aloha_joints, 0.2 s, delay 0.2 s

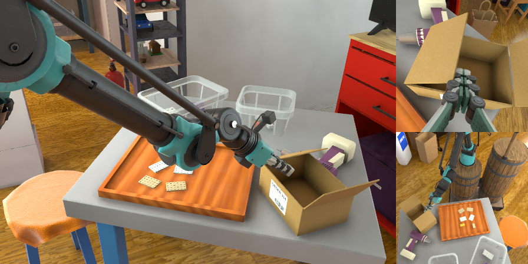R joints -70 30 133 -24 46 -147, 547 674 126, 51 55 -66, 74 -68 0, 0. Camera 676 -99 686, -38 77 -52, 90 44 0
[-1.226, 0.520, 2.329, -0.423, 0.803, -2.569, 0.00]

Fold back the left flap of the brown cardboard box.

[-1.235, 0.506, 2.228, -0.397, 0.843, -2.578, 0.00]
